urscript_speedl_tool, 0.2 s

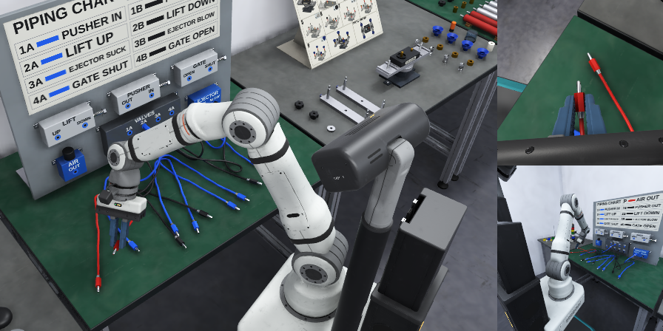R -276 1136 895, -11 88 -47, -97 0 22, 13. Base. Camera 1222, 3 69 72, 100 -4 0

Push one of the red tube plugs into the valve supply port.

speedl(in_tool([-0.107, 0.040, -0.151, -0.55, 0.02, 1.08]), a=5)
rq_move(254)
set_base([0.000, 0.000, 0.00])
